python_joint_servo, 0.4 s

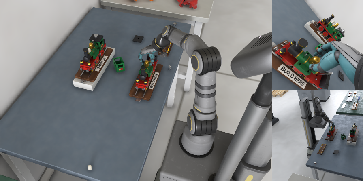R joints 65 11 11 102 35 50 -74, 382 -298 136, -2 0 -100, 100 1 -2, 28, tips 13 19 105, 20 60 106, 5 59 105. Torso joints 465. Base. Camera 92 698 1061, 22 -64 -74, -95 -32 -1
arm.servo_j([1.134, 0.195, 0.199, 1.782, 0.614, 0.880, -1.289])
arm.gripper.move(0.028)
arm.move_thumb(0.013, 0.019, 0.105)
arm.move_index(0.020, 0.060, 0.106)
arm.move_middle(0.005, 0.059, 0.105)
torso.move(0.465)
base.move(0.000, 0.000, 0.000)

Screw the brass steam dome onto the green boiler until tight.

arm.servo_j([1.154, 0.618, 0.315, 1.203, 0.419, 1.584, -1.969])
arm.move_thumb(0.012, 0.019, 0.105)
arm.move_index(0.020, 0.059, 0.106)
arm.move_middle(0.005, 0.060, 0.105)
